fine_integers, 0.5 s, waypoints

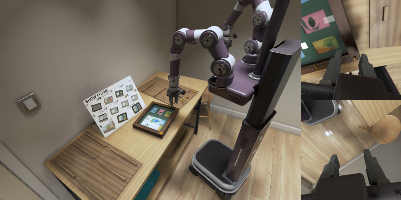R 315 -268 317, 1 0 -100, 98 -18 1, 50. L 350 267 97, 0 1 -100, -14 -99 -1, 36. Base. Camera -336 969 870, 65 -46 -60, -63 -77 -9
31454,-26828,31696,24085,20104,104,5043,34995,26738,9679,-31261,2209,1,3561,0,0,0

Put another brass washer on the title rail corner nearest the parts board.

31430,-26880,31678,24099,20115,125,5043,43690,9005,9783,-30994,5057,-92,3561,-4,3,-1
